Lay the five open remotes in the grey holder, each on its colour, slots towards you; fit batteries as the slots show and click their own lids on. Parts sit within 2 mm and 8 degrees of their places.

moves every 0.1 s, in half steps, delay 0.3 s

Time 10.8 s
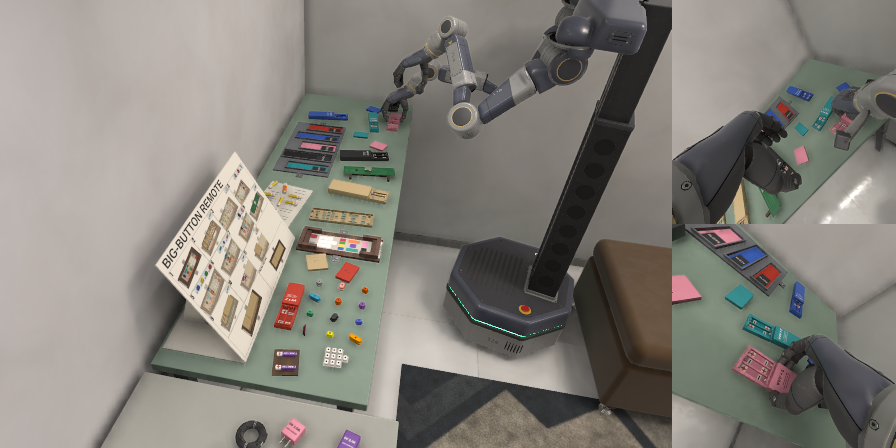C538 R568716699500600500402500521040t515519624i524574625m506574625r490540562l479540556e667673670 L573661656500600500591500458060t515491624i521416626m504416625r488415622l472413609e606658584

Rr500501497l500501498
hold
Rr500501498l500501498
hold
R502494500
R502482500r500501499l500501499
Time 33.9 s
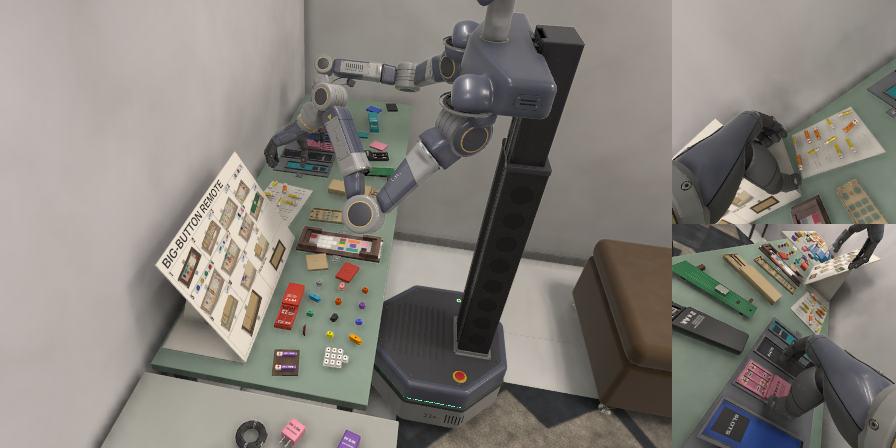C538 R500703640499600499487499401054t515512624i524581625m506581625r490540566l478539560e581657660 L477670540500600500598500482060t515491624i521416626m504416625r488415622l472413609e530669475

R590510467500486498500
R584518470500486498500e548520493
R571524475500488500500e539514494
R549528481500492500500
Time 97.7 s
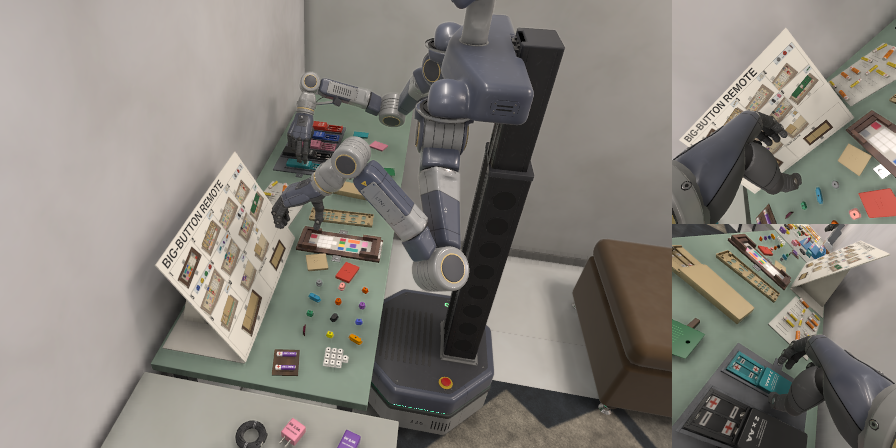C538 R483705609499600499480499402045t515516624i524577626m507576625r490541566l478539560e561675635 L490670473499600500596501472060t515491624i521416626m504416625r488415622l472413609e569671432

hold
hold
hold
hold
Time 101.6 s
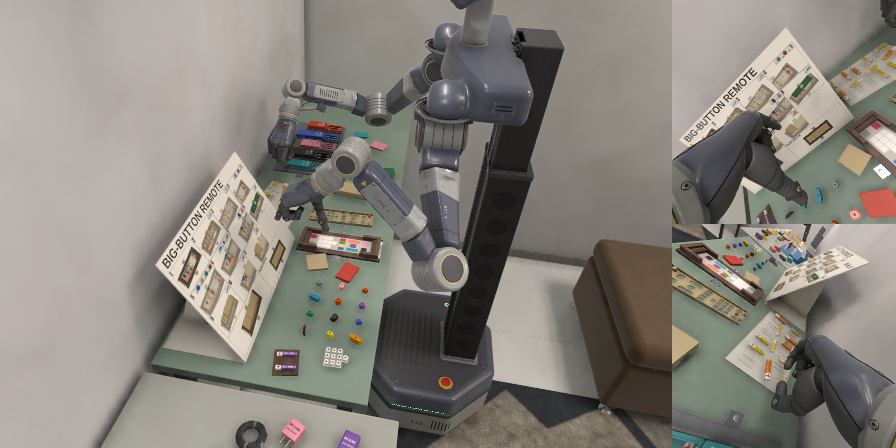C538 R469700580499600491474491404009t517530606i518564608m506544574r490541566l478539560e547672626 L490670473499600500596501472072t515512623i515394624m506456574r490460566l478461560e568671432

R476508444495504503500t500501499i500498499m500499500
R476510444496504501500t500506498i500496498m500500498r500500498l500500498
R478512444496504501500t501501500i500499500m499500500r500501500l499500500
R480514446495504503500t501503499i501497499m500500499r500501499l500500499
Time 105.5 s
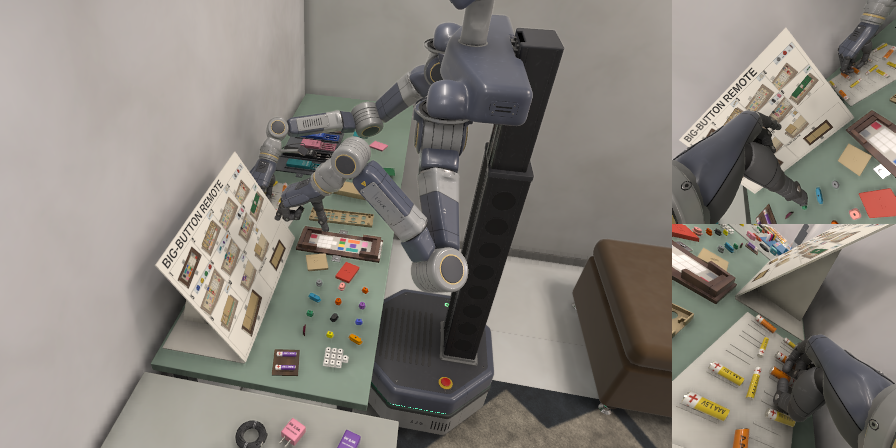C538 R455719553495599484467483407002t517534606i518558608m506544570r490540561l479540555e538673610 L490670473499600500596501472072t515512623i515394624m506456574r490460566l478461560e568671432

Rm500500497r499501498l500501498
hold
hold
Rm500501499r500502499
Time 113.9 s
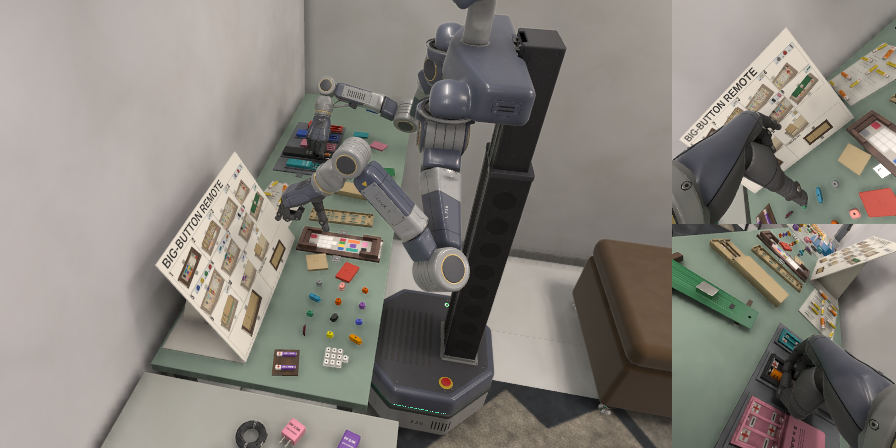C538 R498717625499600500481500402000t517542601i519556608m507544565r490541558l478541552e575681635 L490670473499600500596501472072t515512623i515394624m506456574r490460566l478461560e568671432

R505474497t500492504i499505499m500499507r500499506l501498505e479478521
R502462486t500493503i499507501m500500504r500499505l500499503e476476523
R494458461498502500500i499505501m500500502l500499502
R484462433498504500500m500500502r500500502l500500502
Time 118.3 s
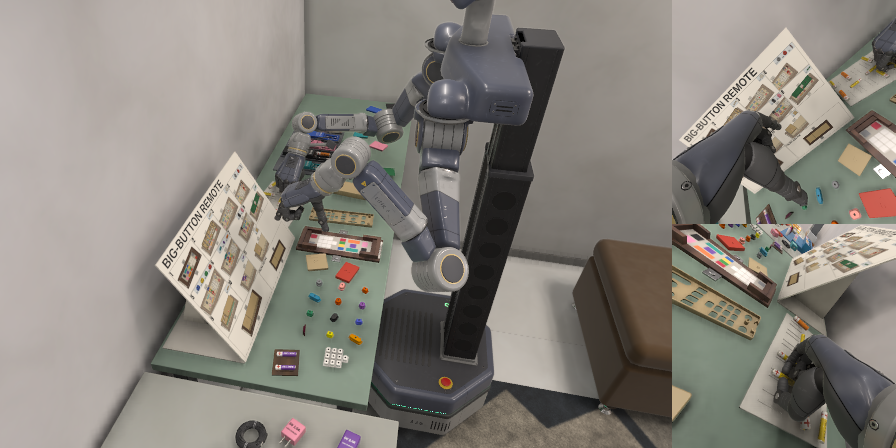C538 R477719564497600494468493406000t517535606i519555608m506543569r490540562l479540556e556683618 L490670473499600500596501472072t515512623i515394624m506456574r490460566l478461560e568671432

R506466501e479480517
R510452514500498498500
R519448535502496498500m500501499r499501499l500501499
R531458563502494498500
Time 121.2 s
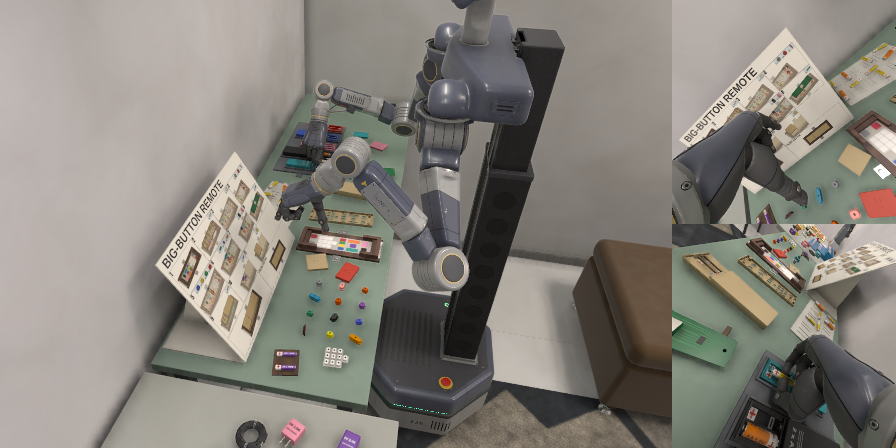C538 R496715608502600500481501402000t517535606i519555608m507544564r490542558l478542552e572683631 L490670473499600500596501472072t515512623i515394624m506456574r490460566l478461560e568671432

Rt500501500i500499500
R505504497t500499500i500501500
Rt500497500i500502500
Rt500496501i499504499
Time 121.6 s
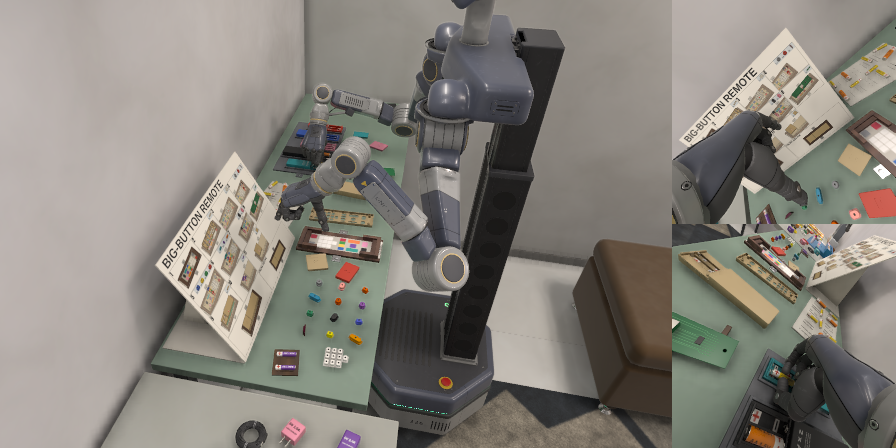C538 R496716608503600500480500402000t517535607i519555608m507544564r490542558l478542552e572683631 L490670473499600500596501472072t515512623i515394624m506456574r490460566l478461560e568671432

Rt500499500i499505500m500499504r500500502l500499502
Rm500500506l501498505
Rm500499507r500499506
Rm500500506l500500503
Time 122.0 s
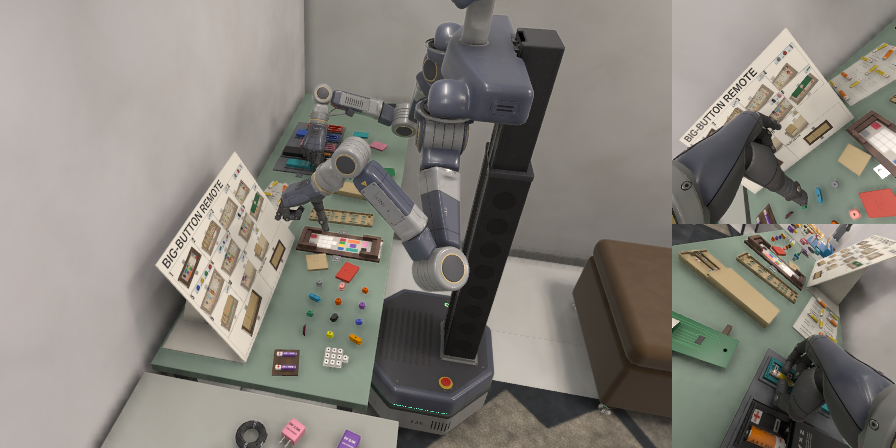C538 R496717608502600500480500402005t517532607i518559608m507544565r490542558l478541553e572683630 L490670473499600500596501472072t515512623i515394624m506456574r490460566l478461560e568671432

Rm500499503r500499505l500500502
R502500498m500500502r500500502l500500502
R502496498m500501501r500500502l501499502
R505494497
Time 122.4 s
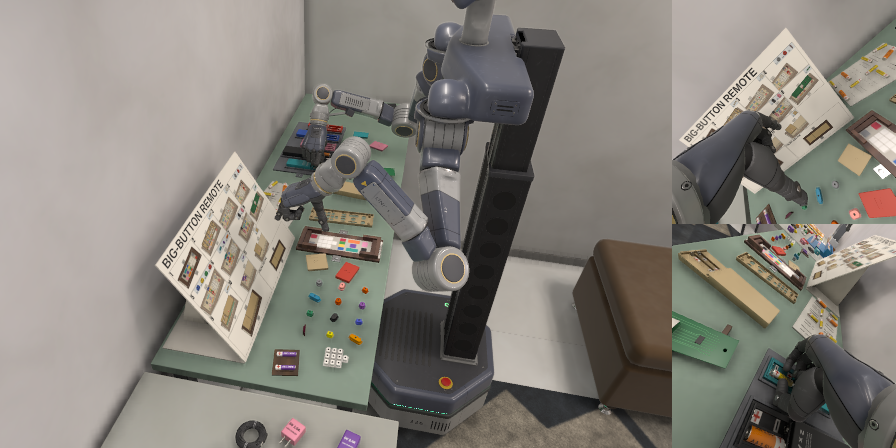C538 R496717608502600500480500402004t517533606i518561608m507543573r490540565l478540558e572683630 L490670473499600500596501472072t515512623i515394624m506456574r490460566l478461560e568671432

R505494497502498502500
R505494497501496504500t500504500i500495500
Rt500505500i501495500
Rt500504500i501494500
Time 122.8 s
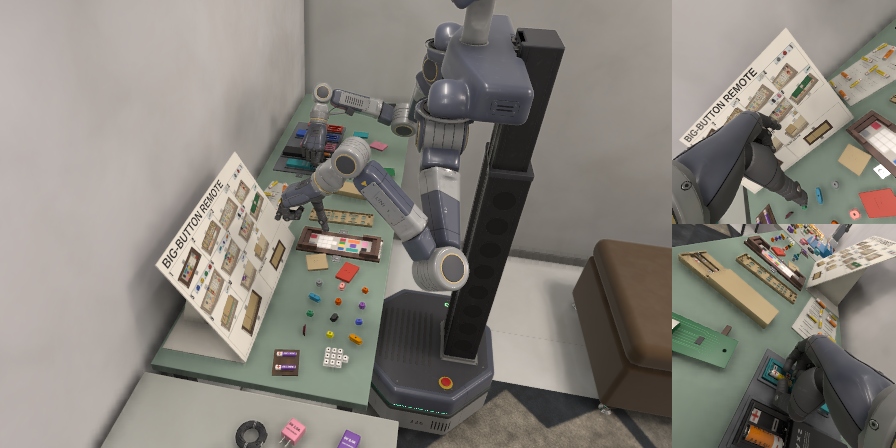C538 R496715608502600500480500402004t517533606i518561608m507544574r490540566l479539559e572683631 L490670473499600500596501472072t515512623i515394624m506456574r490460566l478461560e568671432

Ri501494499
Ri500495499
R503502496t500501500i500496500
R503506496t500502500i500498500
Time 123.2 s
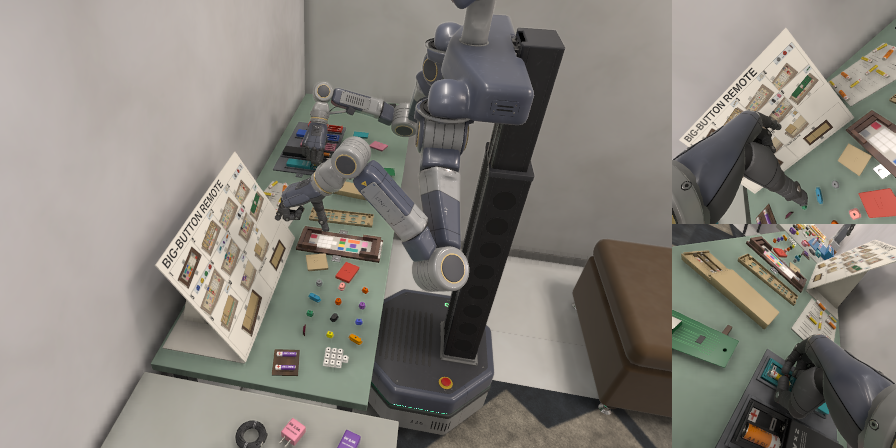C538 R496715608500600500481500402000t517537606i519555608m507544574r490540566l479539559e572683631 L490670473499600500596501472072t515512623i515394624m506456574r490460566l478461560e568671432

R505514497t500504500
R505522497t500505500
R505524497t500500499
R504526499t501502499i501496499m500500499r500500499l500500499
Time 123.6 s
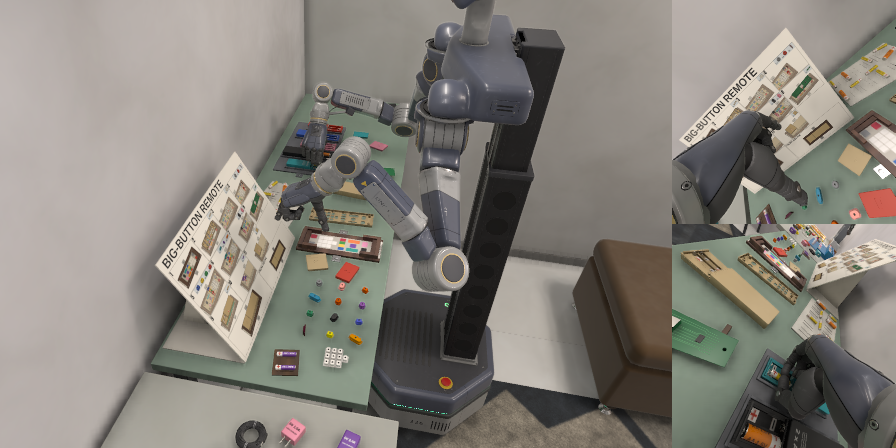C538 R496716608500600500481500402000t517539607i519551608m507544574r490540566l479539559e573683630 L490670473499600500596501472072t515512623i515394624m506456574r490460566l478461560e568671432

R504526499t501502499i501496499m500500497r500500497l500500497
Rl501500497
Rm500500497r500500497
Rm500500497r500500497l501501498
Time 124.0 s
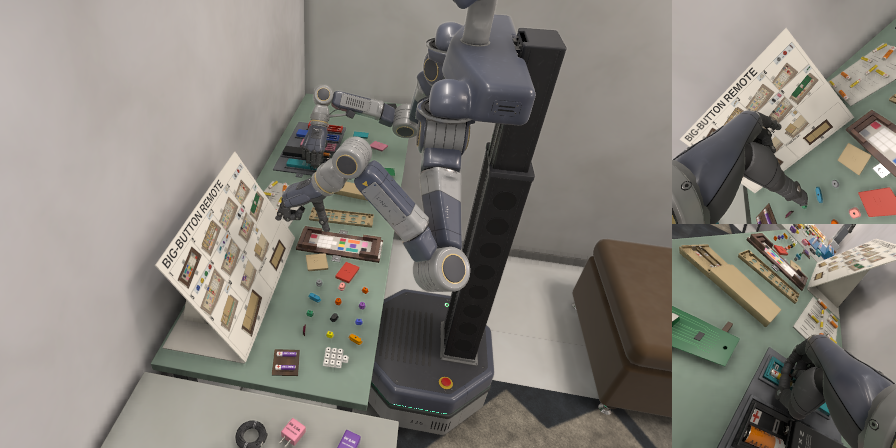C538 R495717607500600500481500402000t517540604i520551606m507544573r490540565l479539558e573684630 L490670473499600500596501472072t515512623i515394624m506456574r490460566l478461560e568671432

hold
Rm500500497r500500497l500500498
Rm500500497r500500497l500500498
hold
Rm500500497r500501498l500501498
hold
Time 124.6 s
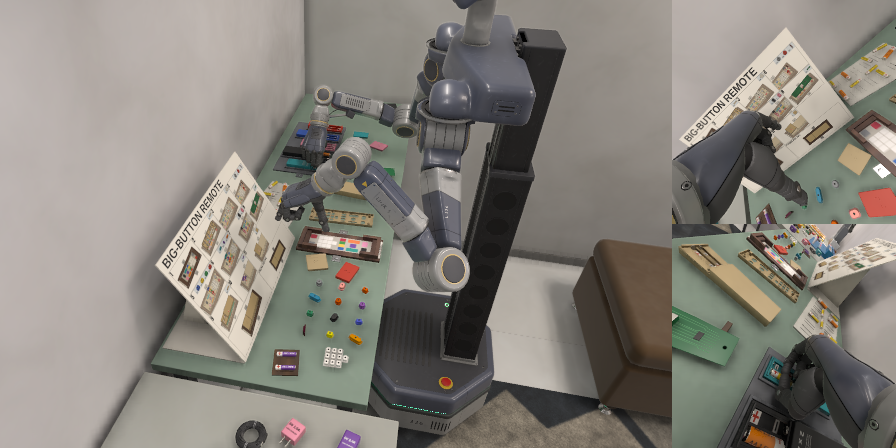C538 R495718607500600500481500402000t518540604i520551605m507544568r490540560l479540555e573684630 L490670473499600500596501472072t515512623i515394624m506456574r490460566l478461560e568671432

hold
Rr500501499
hold
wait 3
R506510499r500501500
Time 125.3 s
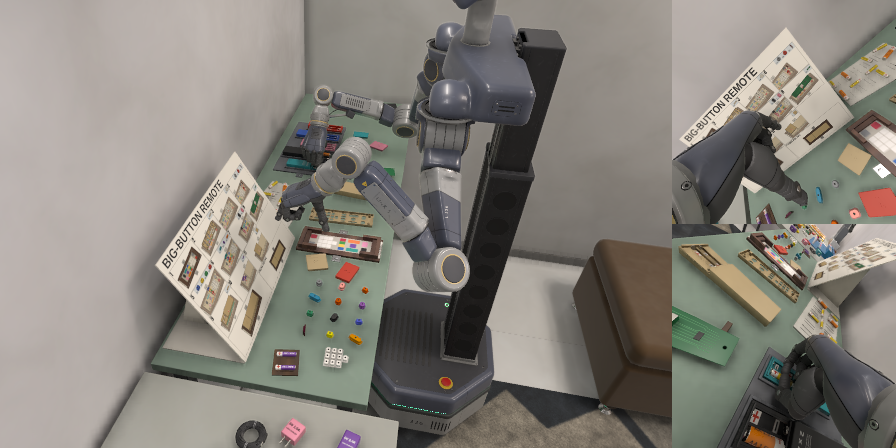C538 R495718607500600500481500402000t518540604i520551605m507544564r490542557l478541552e573684630 L490670473499600500596501472072t515512623i515394624m506456574r490460566l478461560e568671432

R506496499t500500501i499500501m500500503r500500502l500500501
R504480499t500496502i499506502m500500506r500499506l500499503
R501464492t500493502i498510501m499501508r500499505l500499507
R487456468500502502500t500494501m499500506l501499506e462474520
R468460442t500497500i499504500m500500505r500500502
R455472424500504500500t500497500i499503500r500500502
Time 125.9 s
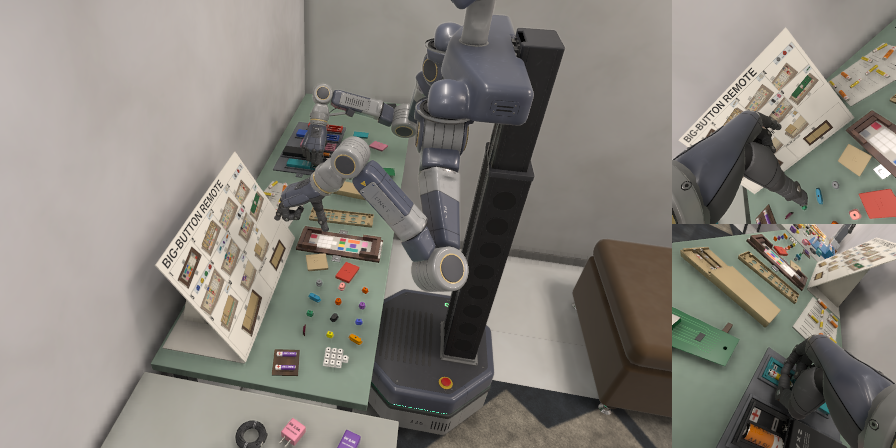C538 R495714608501600500481500402000t517538606i519554607m507544568r490541561l478540554e572683631 L489670473499600500596501472072t515512623i515394624m506456574r490460566l478461560e568671432

R446482415498506500500t500498500i500502500
R445490412496506501500r500500502
R445492412496506501500
R445496412498506502500r500499501
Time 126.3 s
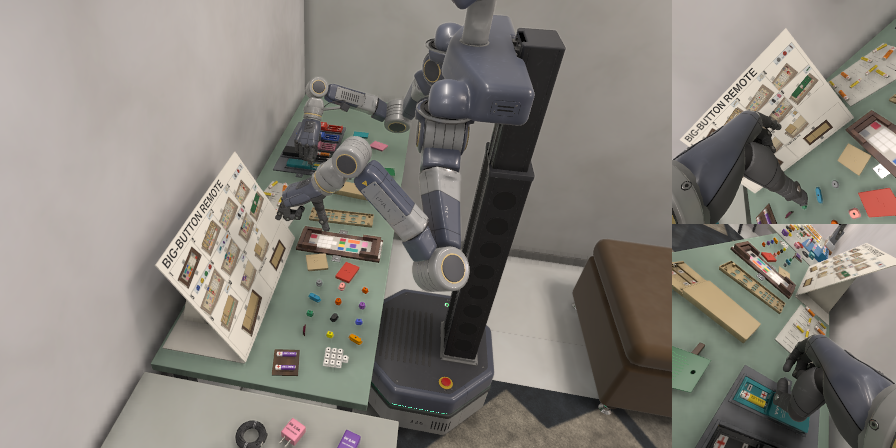C538 R487706595500600500479500402005t517533606i518561608m507544574r490541564l479539559e560679630 L490670473499600500596501472072t515512623i515394624m506456574r490460566l478461560e568671432

R447500413498508502500
R447504413498508502500e438468466
R447508413497506504500e437464462
R446512415497506504500
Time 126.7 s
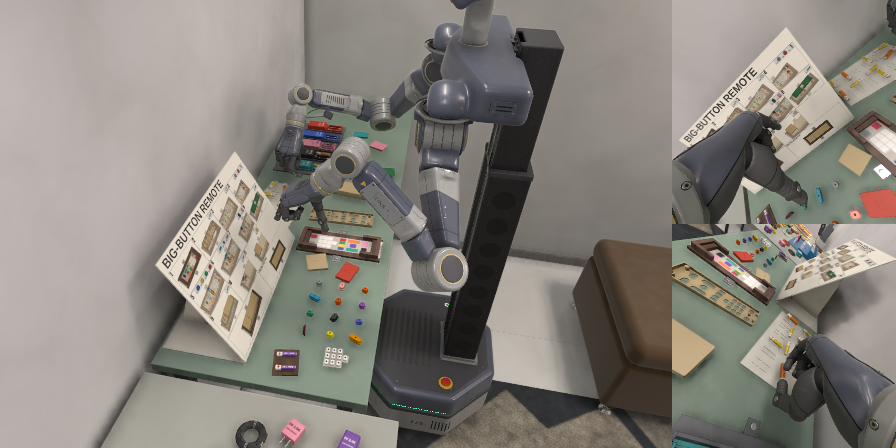C538 R472705573500600497473497404006t517532606i518562608m507544574r490540566l479539559e547675624 L489670473499600500596501472072t515512623i515394624m506456574r490460566l478461560e568671432

R446516417498506502500
R453522424498506502500
R463526438497506504500
R478530462
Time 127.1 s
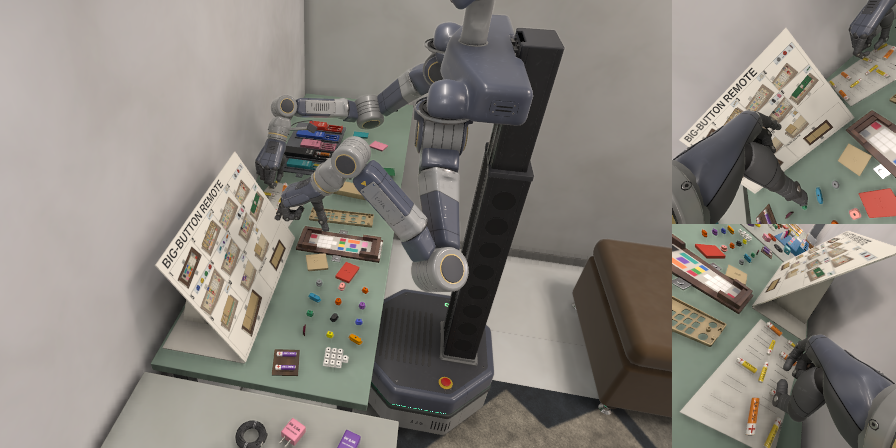C538 R461707557499600495470495405006t517532606i518562608m507544574r490540566l479539559e535668613 L490670473499600500596501472072t515512623i515394624m506456574r490460566l478461560e568671432

R493528481
R501516494
hold
R506502501
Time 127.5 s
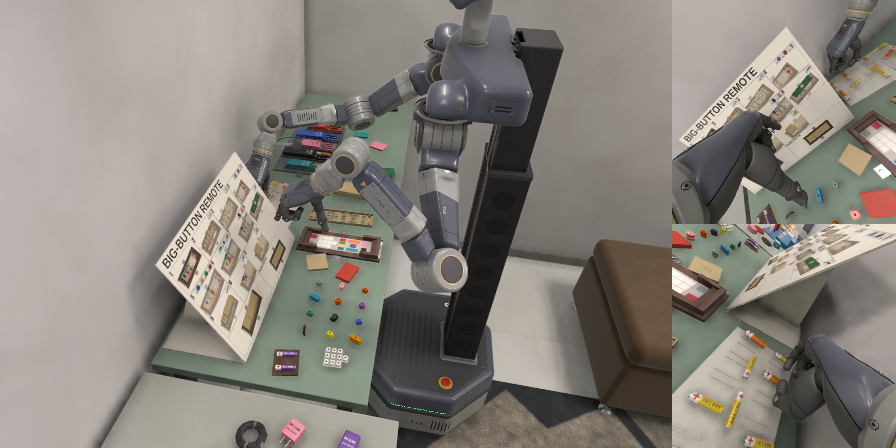C538 R452713545498600494467493406006t517532606i518562608m507544574r490540566l479539559e531666605 L489670473499600500596501472072t515512623i515394624m506456574r490460566l478461560e569671432

hold
hold
hold
hold
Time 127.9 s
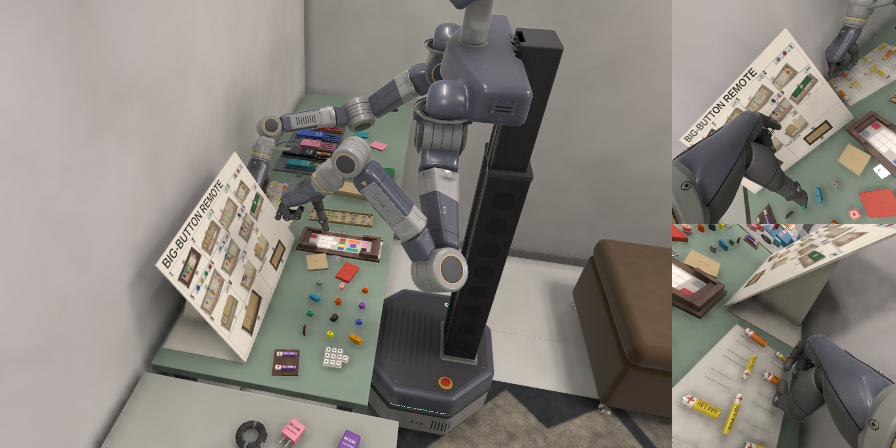C538 R452713545498600493467493406006t517532606i518562608m507544574r490540566l479539559e531666605 L490670473499600500596501472072t515512623i515394624m506456574r490460566l478461560e569671432

hold
hold
hold
hold
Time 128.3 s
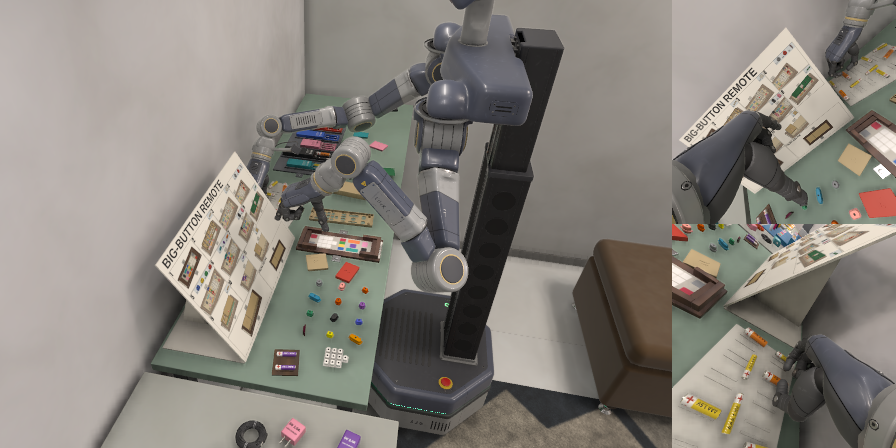C538 R452714545498600493467493406006t517532606i518562608m507544574r490540566l479539559e531666605 L489670473499600500596501472072t515512623i515394624m506456574r490460566l478461560e568671432

R508512501502502498500
R508526501
R506528499
R506522499t500504500i500496500
R506514499t500505500i500495500
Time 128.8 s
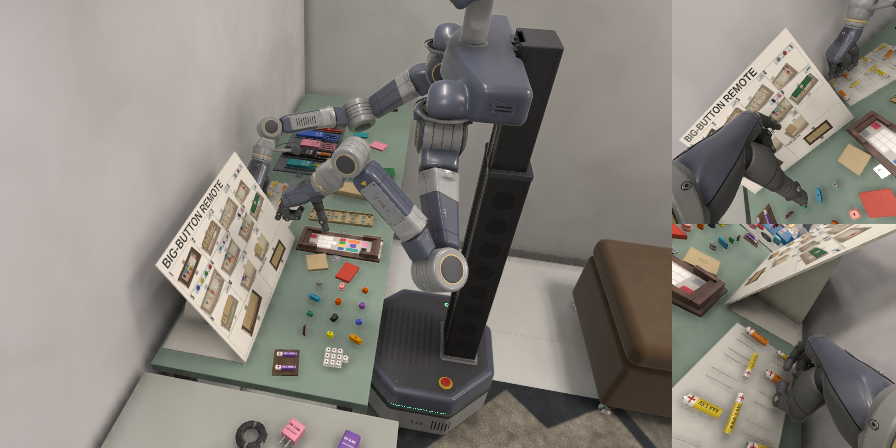C538 R452716545498600494466494406006t517532606i518562608m507544574r490540566l479539559e531667604 L490670473499600500596501472072t515512623i515394624m506456574r490460566l478461560e569671432

hold
Rt500498500i500499500
Rt500500499i500498499m500500499
Rt501502498i501497498m500500497r500500497l500500497
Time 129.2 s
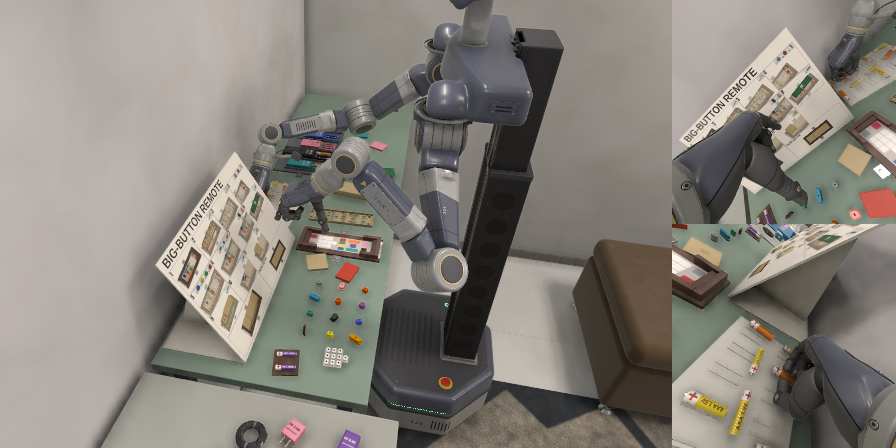C538 R452720545498600494466494406002t517535607i518559608m507544574r490540566l479539559e532668604 L490670473499600500596501472072t515512623i515394624m506456574r490460566l478461560e569671432

hold
Rt501503498i501496498m500500497r500500497
Rt500503499m500500497r500500497l500500498
Rm500500497r500500497l501501498
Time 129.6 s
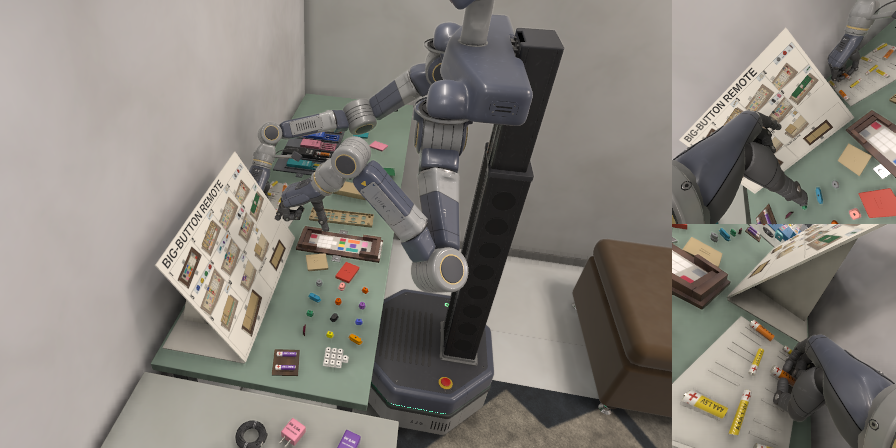C538 R452720545498600494466494406002t518535606i519559608m507544572r490540564l479539557e532668604 L490670473499600500596501472072t515512623i515394624m506456574r490460566l478461560e569671432

Rm500500497l501501498
R506496499m500500497r500501498l500501498
R506492499m500500497r500501498l500500498
R504480499
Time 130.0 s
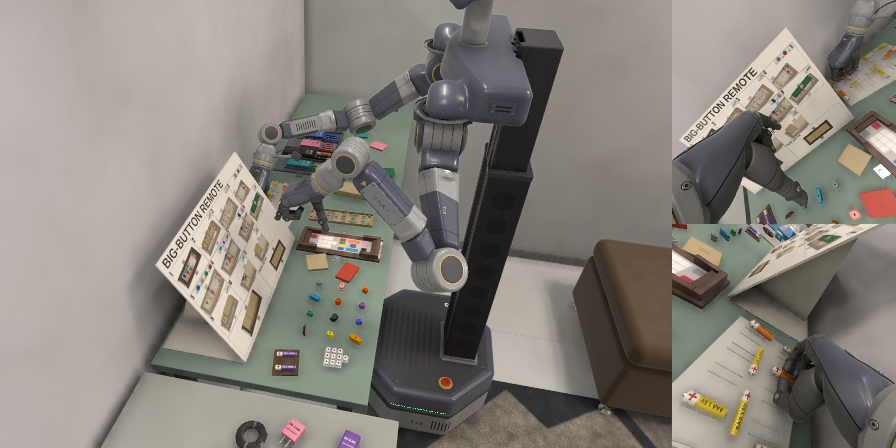C538 R452720545498600494466494406002t518535606i519558608m507544569r491540560l479540555e532668604 L490670473499600500596501472072t515512623i515394624m506456574r490460566l478461560e569671432

R506468501m500500498r499501498l500501499
R512454512502500500500
R522450528e493484531
R536460552506496499500
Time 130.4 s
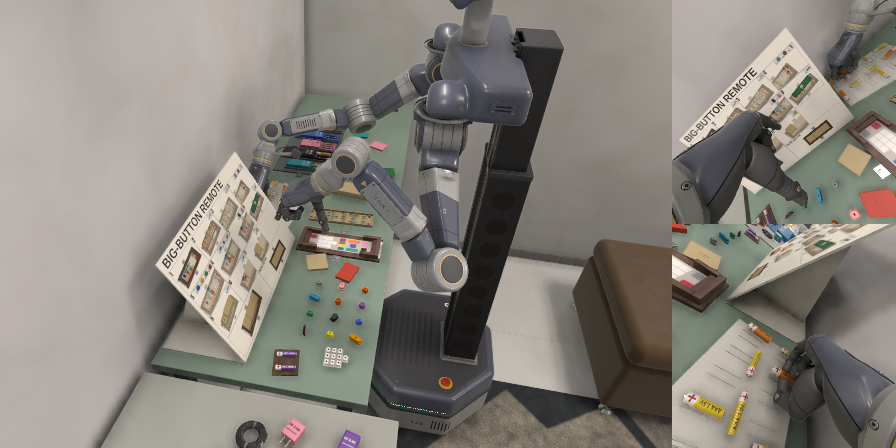C538 R452715545498600494466494406002t518535606i519558608m507544566r490541558l479540553e531667605 L490670473499600500596501472072t515512623i515394624m506456574r490460566l478461560e569671432

R547472574509494497500
R554484581509494495500
R554490583509494495500
R554494583509494495500
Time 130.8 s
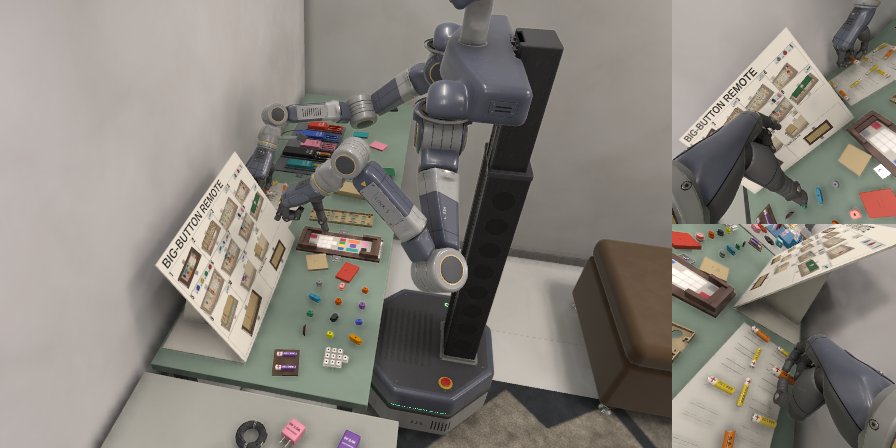C538 R460706559499600498468498405002t518534606i519558608m507544565r490541558l478542552e535668615 L490670473499600500596501472072t515512623i515394624m506456574r490460566l478461560e569671432

R554496581511494496500
R554500581511494496500e532500543
R554502583511494496500
R554504583509494495500
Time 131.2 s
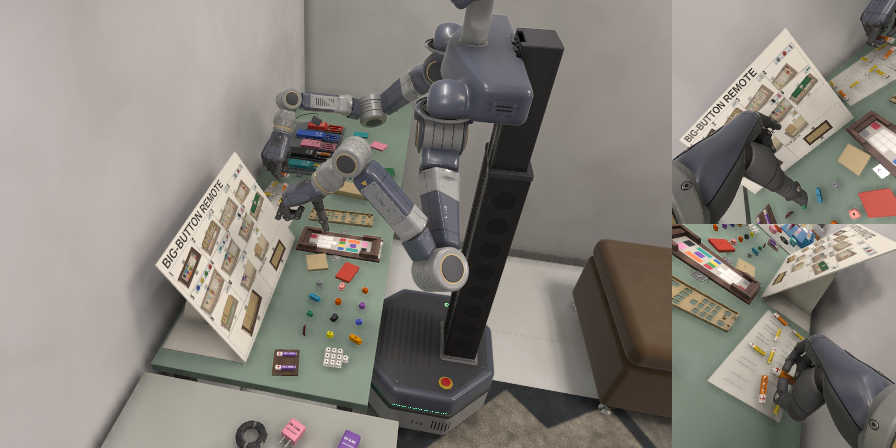C538 R472704578501600505472505404002t518535606i519558608m507544565r490541558l478542552e545672625 L490670473499600500596501472072t515512623i515394624m506456574r490460566l478461560e569671432

R554506583509494495500
R554508583510494498500
R554510583510494498500
R554514581509494495500e534494532
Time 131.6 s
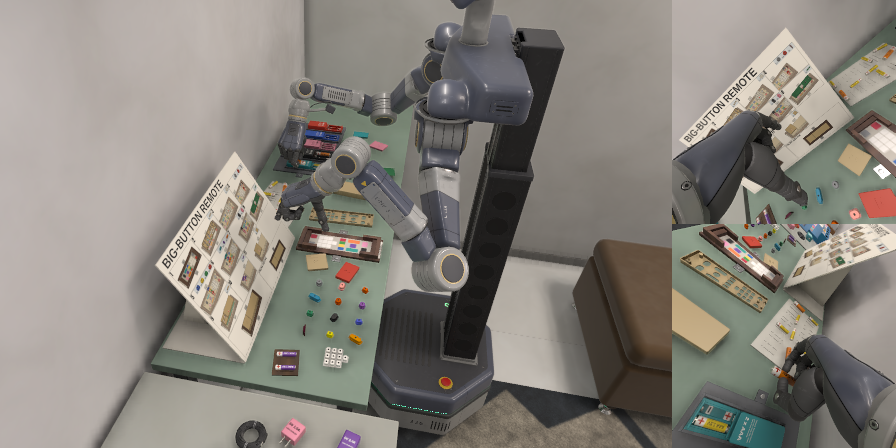C538 R482704595502599510476510404002t518535606i519558608m507544565r490541558l478542552e555674632 L490670473499600500596501472072t515512623i515394624m506456574r490460566l478461560e569671432

R551518577509494497500
R544522568509494497500
R536528552507496497500
R522530530504498499500
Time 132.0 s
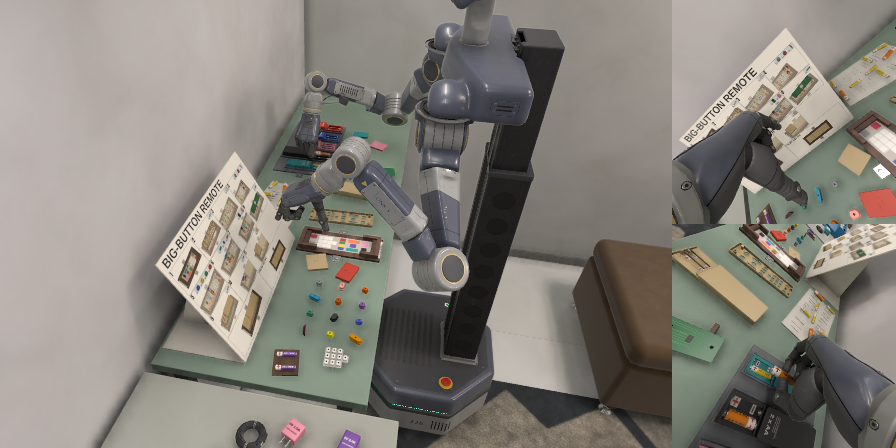C538 R493707614503599517480517404002t518535606i519558608m507544565r490541558l478542552e567676638 L490670473499600500596501472072t515512623i515394624m506456574r490460566l478461560e568671432

R510528512
R506516501
R505506497
hold
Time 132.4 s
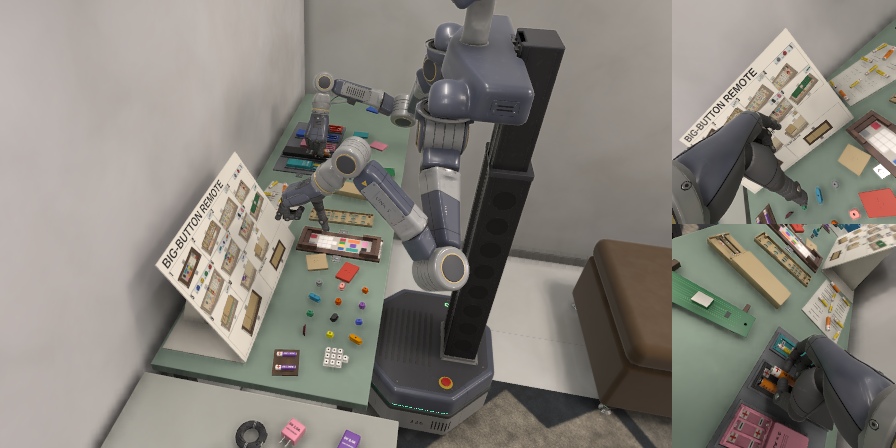C538 R498713622503598520482520404002t518535606i519558608m507544565r490541558l478542552e572678638 L490670473499600500596501472072t515512623i515394624m506456574r490460566l478461560e568671432

R503500496
hold
hold
hold
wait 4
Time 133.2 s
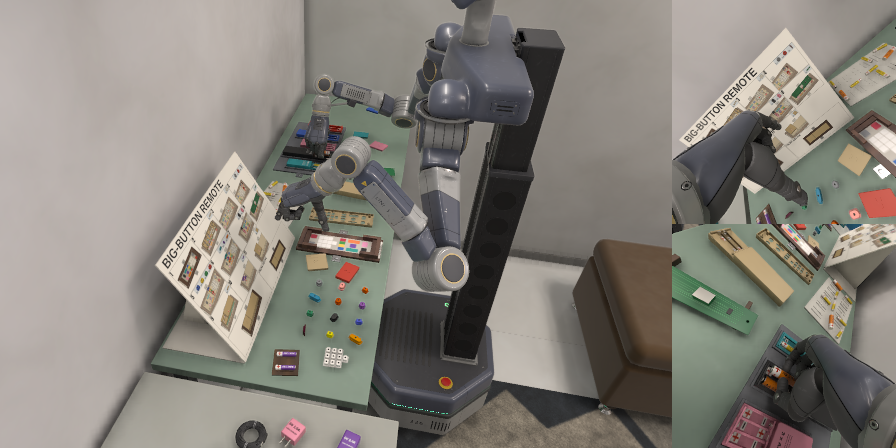C538 R498714622503598520482520404002t518535606i519558608m507544565r490541558l478542552e573679638 L490670473499600500596501472072t515512623i515394624m506456574r490460566l478461560e568671432

hold
R503506496496502501500
R503512496491506503500
R505512497
R505508497498502500500i500497499r500501500
R505504497498500500500t500501500i500499500
R503502496t500499500i500501500r500499500
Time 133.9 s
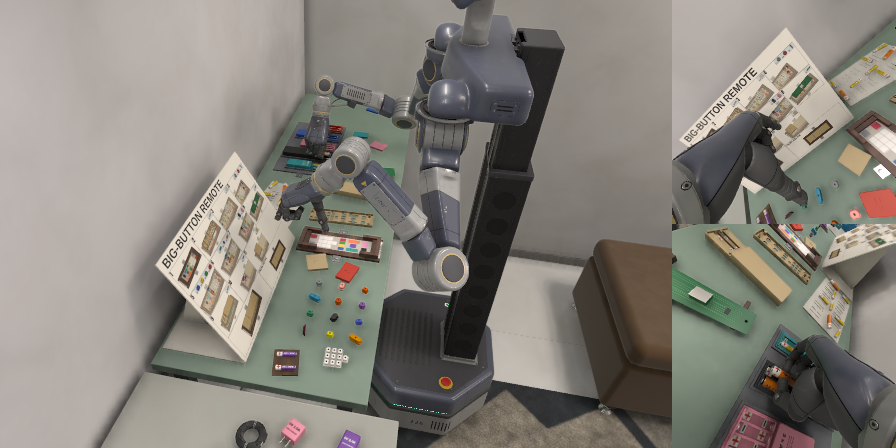C538 R498715622503599516479516404002t518535606i519558608m507544565r490541558l478542552e574680636 L490670473499600500596501472072t515512623i515394624m506456574r490460566l478461560e568671432

Rt500497501i500502500r500499500
Rt500497500i500503500
hold
Ri500502500m500499504r500500502l500499502
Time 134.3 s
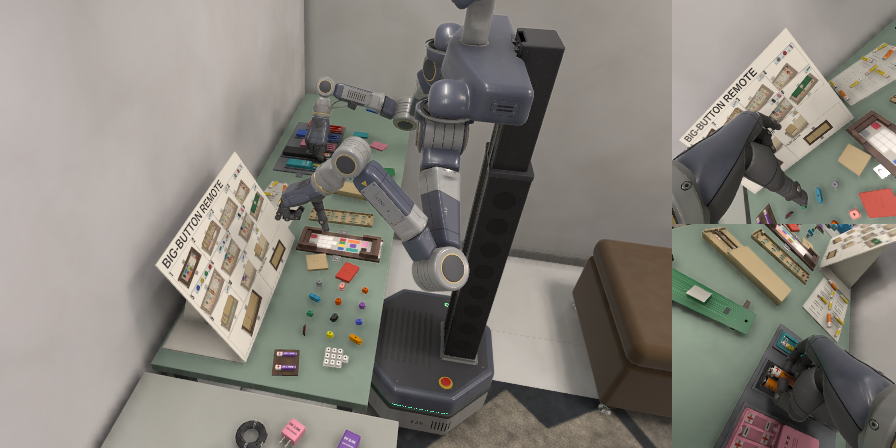C538 R498716622503599515479515403003t518534606i518559608m507544565r490541558l478542553e574680636 L490670473499600500596501472072t515512623i515394624m506456574r490460566l478461560e568671432

Rm500500506r500499504
R505500497m500500506l501498503
R505494497498498502500m500500505l500499503
R505490497494498501500m499500504r500500502l500500502
